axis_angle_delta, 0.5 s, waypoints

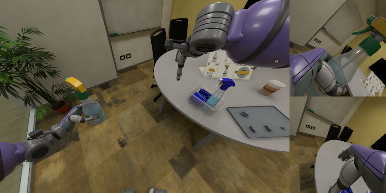R 535 -150 356, 17 -3 -98, 97 -17 18, 96, tips 15 -12 123, 21 105 124, 4 106 126, -12 107 122. L 414 235 203, 34 -93 -14, -94 -34 0, 61, tips 15 -11 124, 21 -89 127, 4 -86 125, -13 -88 121. Base. Head 0 48. Camera 153 0 589, 67 0 -74, 0 -100 0

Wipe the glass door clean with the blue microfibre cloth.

right position: 0.1 0.0 -0.1; rotation: -0.17 0.99 0.02 0.2; thumb: 0.0 0.0 0.0; index: 0.0 0.0 0.0; middle: 0.0 0.0 0.0; ring: 0.0 0.0 0.0
left position: 0.1 0.0 0.0; rotation: 0.73 0.68 -0.07 0.2; gripper: 4.6; thumb: 0.4 -4.9 -1.7; index: 0.0 2.2 0.0; middle: 0.1 2.1 -0.5; ring: 0.1 0.8 0.0
base: 10.1 5.8 -16.9
head: 0.0 -0.1
